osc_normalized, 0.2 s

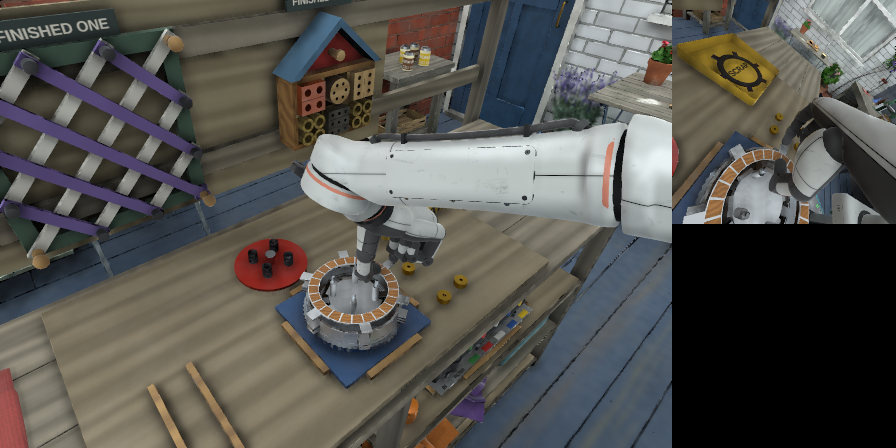R 574 -22 97, 0 0 -100, 0 -100 0, 17, tips 24 37 156, 26 87 157, 9 64 89, -15 60 79, -31 59 73. Base. Camera 238 390 614, 59 -51 -63, -63 -77 3

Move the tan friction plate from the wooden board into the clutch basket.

[-0.001, 0.002, -0.021, 0.000, 0.000, 0.000, 0.97, 0.000, 0.000, 0.000, 0.000, 0.000, 0.000, 0.000, 0.000, 0.000, 0.000, 0.000, 0.000, 0.000, 0.000, 0.000, 0.000, 0.000, 0.000]
